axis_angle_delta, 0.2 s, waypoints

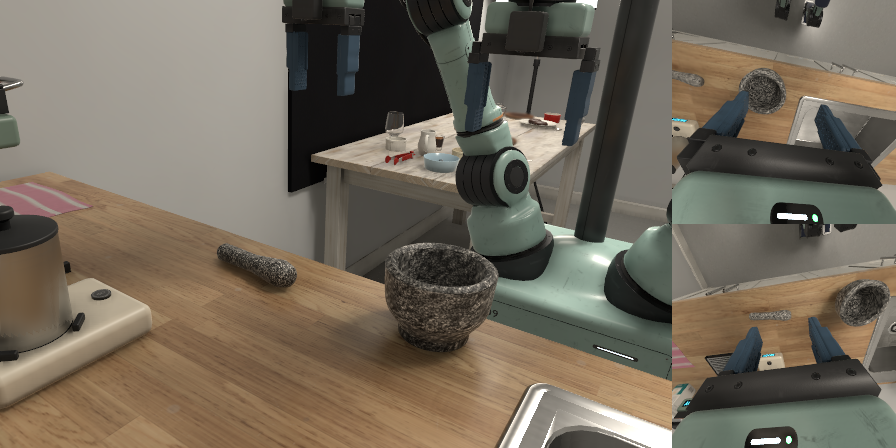R 298 -313 273, 1 1 -100, -4 100 0, 66. L 293 -48 252, 0 0 -100, 0 100 0, 94. Camera 874 101 351, -78 -51 -37, -56 82 4

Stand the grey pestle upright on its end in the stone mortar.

right position: 1.3 -1.4 -2.9; rotation: 0.15 -0.17 0.98 14.4
left position: 0.0 0.0 0.0
